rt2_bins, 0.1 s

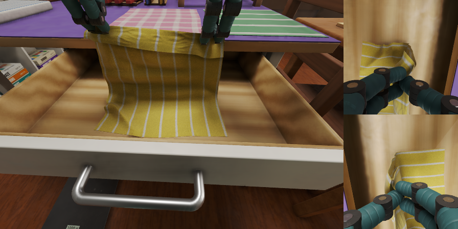R 428 -48 817, 0 0 -100, -100 0 0, 0, tips 0 -6 145, 12 2 146, -12 6 147. L 424 133 832, -1 0 -100, 100 1 -1, 0, tips 0 7 145, 12 -2 146, -12 -4 147. Base. Head 3 46. Camera 173 4 888, 70 4 -72, 5 -100 0

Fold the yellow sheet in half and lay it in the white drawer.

0 131 128 125 128 128 128 255 128 128 128 128 128 128 128 128 128 130 128 124 128 128 128 255 128 128 128 128 128 128 128 128 128 128 128 128 128 128
